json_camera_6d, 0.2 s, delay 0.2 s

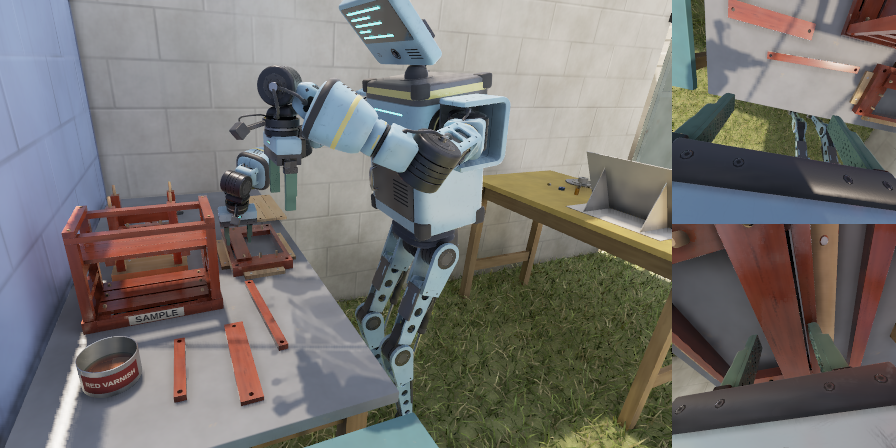R -315 50 1266, -12 80 58, -93 12 -35, 56. L -108 -59 791, -4 93 37, -37 -36 86, 110. Base. Camera 1402, 4 -93 -37
{"right": {"position": [-0.315, 0.050, 1.266], "rotation": [0.347, 0.583, -0.735, -0.931, 0.118, -0.346], "gripper": 0.056}, "left": {"position": [-0.108, -0.059, 0.791], "rotation": [-0.926, 0.108, -0.361, -0.375, -0.357, 0.855], "gripper": 0.110}, "base": [0.000, 0.000, 0.000]}

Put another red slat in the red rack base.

{"right": {"position": [-0.324, -0.026, 1.279], "rotation": [0.352, 0.545, -0.761, -0.930, 0.111, -0.350], "gripper": 0.056}, "left": {"position": [-0.108, -0.059, 0.791], "rotation": [-0.926, 0.107, -0.361, -0.375, -0.357, 0.855], "gripper": 0.110}, "base": [0.000, 0.000, 0.000]}
